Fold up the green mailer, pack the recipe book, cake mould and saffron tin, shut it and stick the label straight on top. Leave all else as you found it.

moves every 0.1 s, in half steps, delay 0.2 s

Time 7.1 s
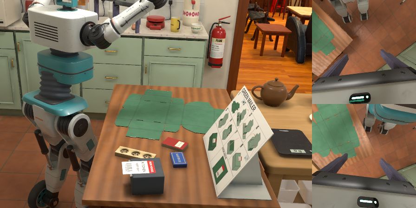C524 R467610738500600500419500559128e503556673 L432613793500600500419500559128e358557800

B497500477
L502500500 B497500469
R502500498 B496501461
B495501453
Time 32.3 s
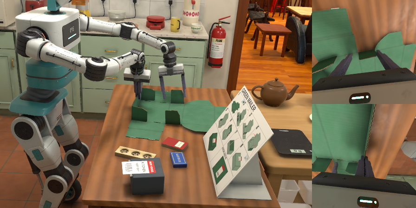C524 R486687692505594534401500515002e444620605 L534690704518597487597480485099e466617763

L460468504502500512488e500480512
L454478508502500516500e500486510
L450486508502500518495e500490508
L448492508504500520500
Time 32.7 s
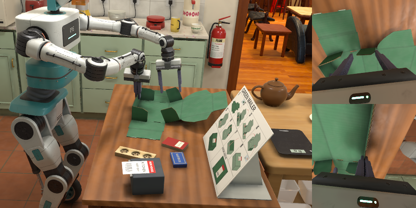C524 R486687692504594534401499514002e444620605 L528682705514598488598485485088e466613765

L448498506504500520494
L450506504502502516500
L452514502502502512500
L454522504
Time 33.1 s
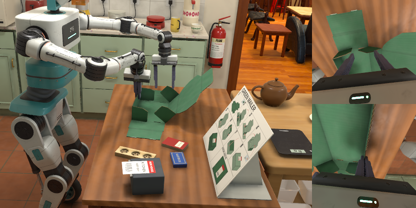C524 R486687692504594534401499514002e443620605 L519678706504599489599495485079e465611768

L458528504
L472536504
R508506498500504498523 L486540502
L494538502500500508500
